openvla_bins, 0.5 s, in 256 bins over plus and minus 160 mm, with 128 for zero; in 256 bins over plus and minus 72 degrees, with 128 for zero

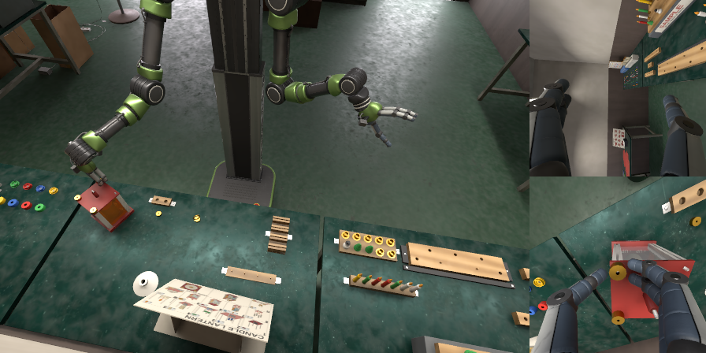R -727 14 1182, -1 58 81, 88 40 -27, 29, tips 0 -24 146, 12 22 147, -12 22 146. L 467 -159 946, 78 59 -22, -14 50 86, 126, tips 0 75 145, 12 -74 147, -12 -74 147. Base. Camera 1176, 3 -58 -81

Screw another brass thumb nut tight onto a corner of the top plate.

128 129 128 130 84 67 58 128 128 128 128 128 128 128 128 128 128 128 128 128 128 128 255 128 128 128 128 128 128 128 128 128 128 128 128
